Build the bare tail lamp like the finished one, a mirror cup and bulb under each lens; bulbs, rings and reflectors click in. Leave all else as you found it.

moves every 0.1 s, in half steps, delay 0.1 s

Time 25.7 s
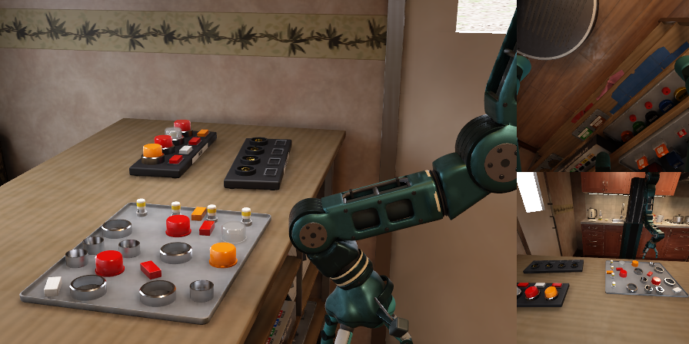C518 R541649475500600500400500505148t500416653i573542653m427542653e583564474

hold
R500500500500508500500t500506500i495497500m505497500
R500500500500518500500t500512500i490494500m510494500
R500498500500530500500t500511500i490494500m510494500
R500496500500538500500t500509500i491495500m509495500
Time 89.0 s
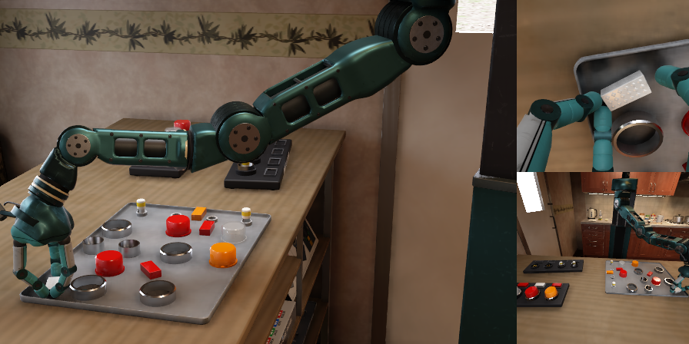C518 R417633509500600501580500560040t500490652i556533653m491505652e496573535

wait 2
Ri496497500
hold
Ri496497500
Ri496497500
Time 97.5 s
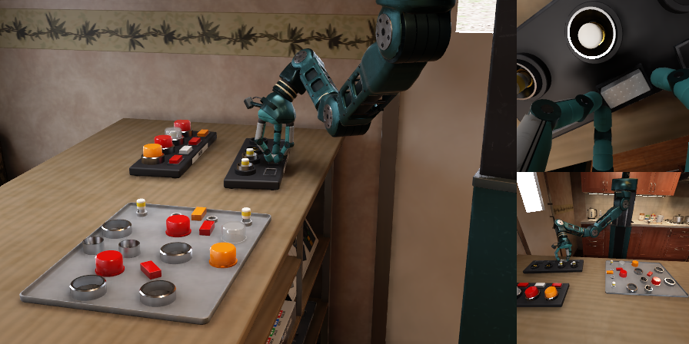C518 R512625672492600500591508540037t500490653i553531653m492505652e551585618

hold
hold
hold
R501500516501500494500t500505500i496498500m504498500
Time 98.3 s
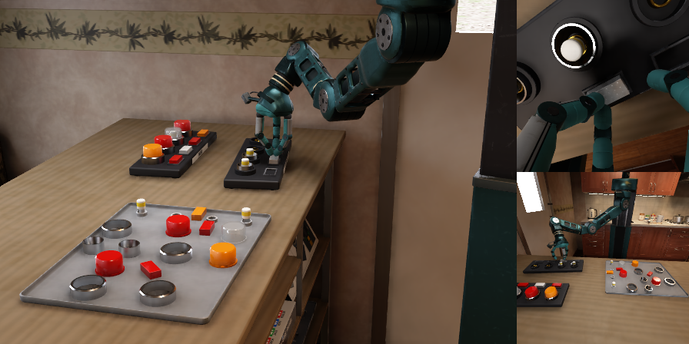C518 R512623679499600500592501540031t500493654i549528653m493504654e548576624

R500514504i496498500
R500520500i496498500
R500526500i496498500
R500536500i496498500
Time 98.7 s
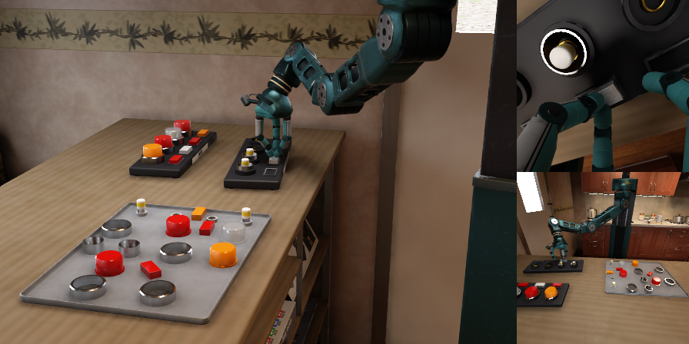C518 R512624679500600501592500540028t500493654i545526653m493504654e548575624

R499542502i496498500
R501546503i496497500
R501548503i496497500
Ri496497500
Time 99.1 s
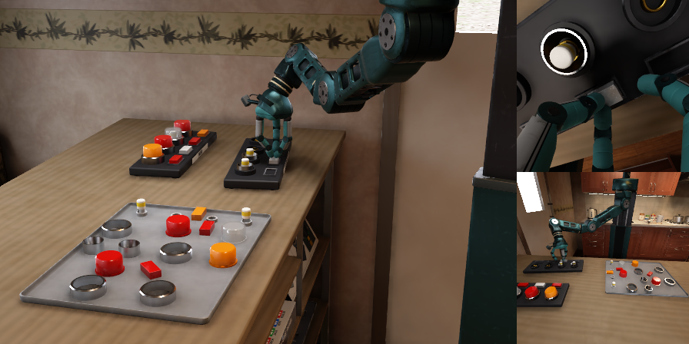C518 R512624679499600501592500540025t500493653i541523653m493504653e548575625

Ri495497500
hold
Ri495497500
R499544502t500491499i481489500m491505499
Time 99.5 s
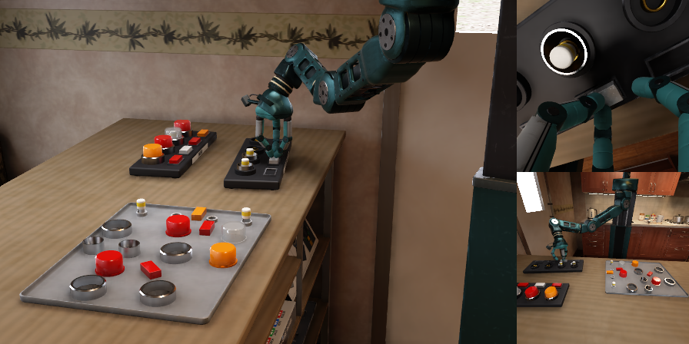C518 R512624679499600501592501540021t500493653i536521653m493504653e548575625

R499522502t500480498i485491500m484509499
R499496502t500471498i493496500m477513499
R499480502t500464499i506503499m470517500
R501474498t500476500i513507500m473516499
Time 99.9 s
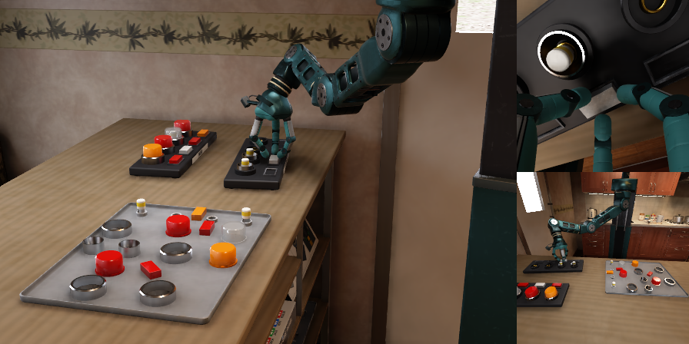C518 R512624680500600500592500540037t500472651i522513653m478513651e548575624

R503468495t500486501i516509499m484509500
R498464495t500496503i512507500m494503502
R479460489m501500502
R453460477
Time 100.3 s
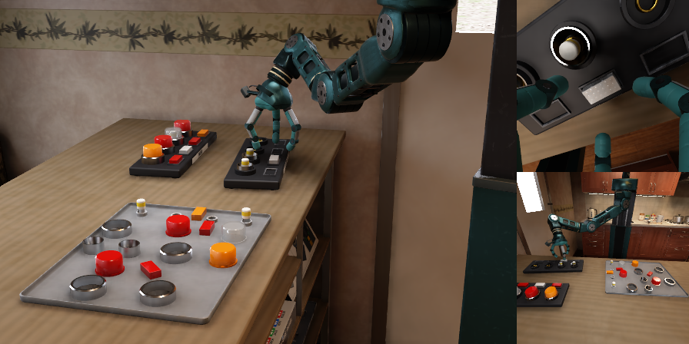C518 R512617679500600500592500540076t500453652i538522653m458524652e547574625

R432470457500498500500t500501500
R418484441500496500500
R414494435500496500500
R415498433500496500500
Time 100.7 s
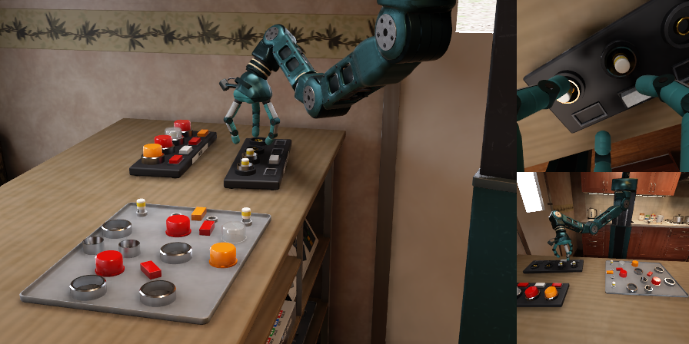C518 R497612669500600500591500541075t500454652i539523653m460523652e540576621

R417502429
R420502428500496500500
R424502424
R428502419499496502500
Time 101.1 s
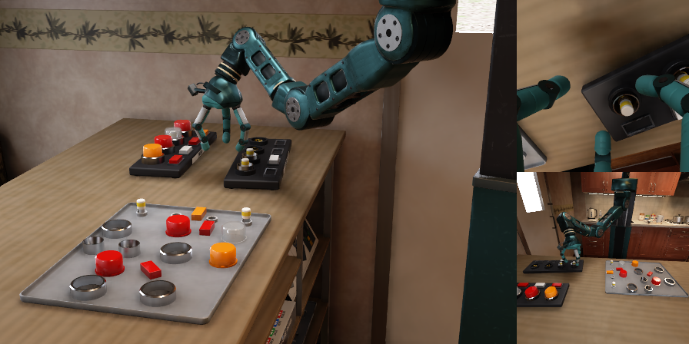C518 R479612655501600501590499544075t500455652i540523653m460523652e530580613

R430504416499496502500
R434506413
R439506411500496500500
R443504409
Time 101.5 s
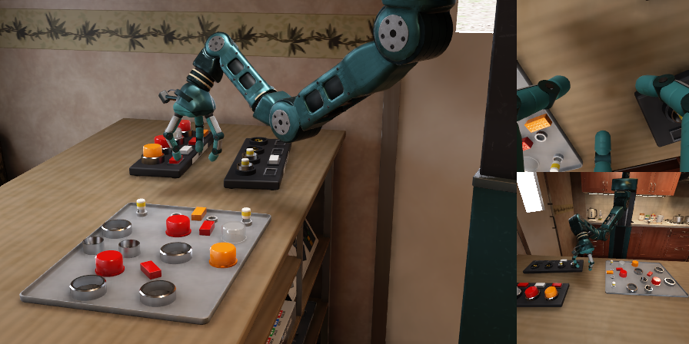C518 R465613636500600501589500546075t500455652i540523653m460523652e523584603

R446504406500496500500
R450506403
R454504403499496502500
R458504401
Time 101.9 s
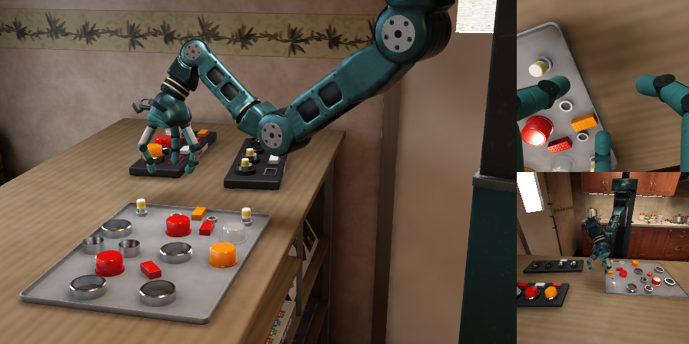C518 R454614616500600501588499548075t500455652i540523653m460523652e517588593

R462504398498496499500
R467506396498496499500
R471504396500496500500
R476504396500496500500
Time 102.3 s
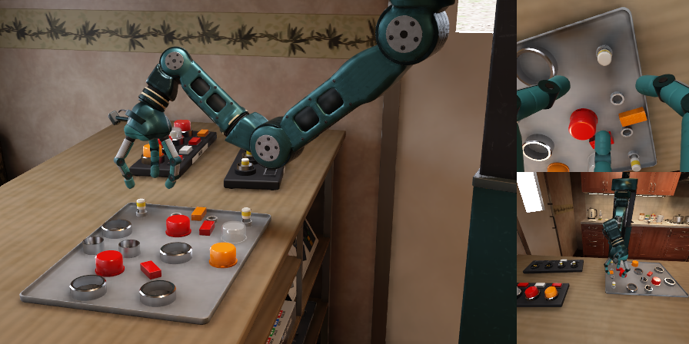C518 R446615595500600500586500551075t500455652i540523653m460523652e513591581

R481504394
R487506393499496502500
R491506393
R496510395500496500500
